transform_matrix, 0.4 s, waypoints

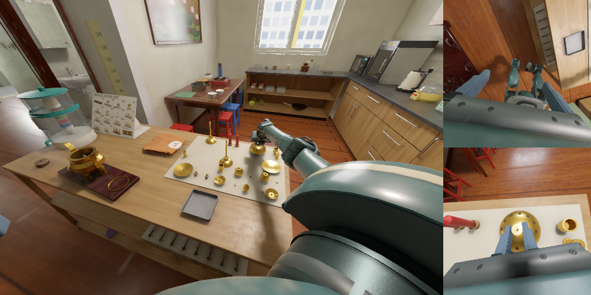R 567 -694 78, 41 -40 -82, -70 -72 0, 21. L 315 159 433, 0 0 -100, 0 -100 0, 110. Base. Head -37 36. Camera 100 -53 597, 65 -49 -59, -60 -80 0
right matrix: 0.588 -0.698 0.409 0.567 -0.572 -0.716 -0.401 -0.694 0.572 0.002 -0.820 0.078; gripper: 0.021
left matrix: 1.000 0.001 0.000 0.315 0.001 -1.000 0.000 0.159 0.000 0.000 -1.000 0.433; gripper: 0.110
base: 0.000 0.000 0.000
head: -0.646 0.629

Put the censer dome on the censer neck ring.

right matrix: 0.643 -0.620 0.450 0.561 -0.507 -0.785 -0.357 -0.637 0.574 0.002 -0.819 0.171; gripper: 0.013
left matrix: 1.000 0.001 0.000 0.314 0.001 -1.000 -0.001 0.159 0.000 0.001 -1.000 0.432
head: -0.644 0.629
